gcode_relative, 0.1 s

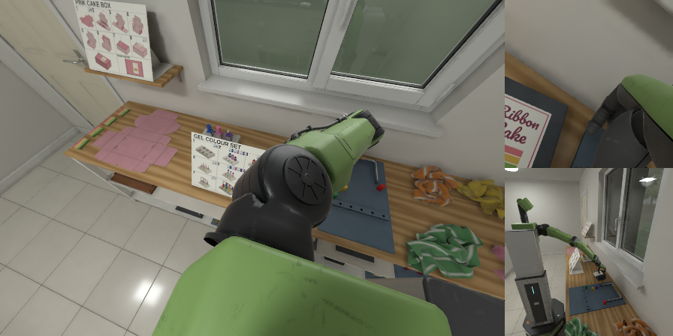R -132 -751 878, 0 6 -100, 0 -100 -6, 24, tips 15 19 124, 15 74 125, 7 43 74, -10 40 66. Base. Head -72 56. Camera 70 -68 1574, 17 -53 -83, -95 -31 0

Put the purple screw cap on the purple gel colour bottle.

G91 G1 X0.4 Y0.1 Z-1.3 A0.0 B0.0 C0.0 S24.6
